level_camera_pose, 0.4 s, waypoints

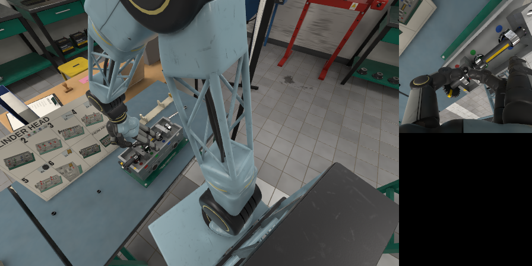R -290 627 412, 0 100 0, 99 0 14, 8, tips 0 -16 158, 30 102 174, 0 15 161, -30 99 175. Base. Camera 780, 0 79 61, 100 0 0
R428657353500600500599500514008t500500500i500500500m500500500r500500500 B500500500

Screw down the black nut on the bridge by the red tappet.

R428657353500600500567500575012t500497500i500512492m500503500r500520487
